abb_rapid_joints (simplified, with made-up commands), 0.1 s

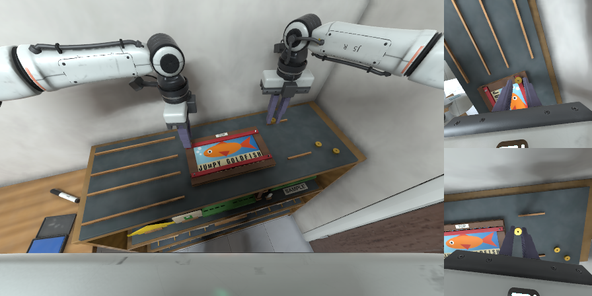R joints 94 28 -99 73 -85 84 -138, 560 -178 77, 0 -1 -100, 3 -100 1, 19. L joints 92 28 -96 94 91 -85 159, 476 110 70, 0 0 -100, 100 6 0, 30. Torso joints 319. Base. Head 0 54. Camera 143 0 486, 58 0 -81, 0 -100 0
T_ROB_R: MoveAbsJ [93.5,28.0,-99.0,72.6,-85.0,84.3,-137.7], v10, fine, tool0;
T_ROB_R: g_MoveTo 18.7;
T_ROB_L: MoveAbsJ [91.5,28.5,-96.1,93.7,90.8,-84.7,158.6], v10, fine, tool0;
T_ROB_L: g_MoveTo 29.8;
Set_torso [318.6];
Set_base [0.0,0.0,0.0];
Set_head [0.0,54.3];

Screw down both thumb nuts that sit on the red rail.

T_ROB_R: MoveAbsJ [93.0,22.9,-99.6,70.5,-84.5,83.0,-134.9], v300, fine, tool0;
T_ROB_R: g_MoveTo 0.0;
T_ROB_L: MoveAbsJ [91.4,28.5,-96.1,93.7,90.8,-84.6,158.6], v20, fine, tool0;
Set_torso [319.5];
Set_base [-0.2,0.0,0.0];
Set_head [-0.2,54.2];
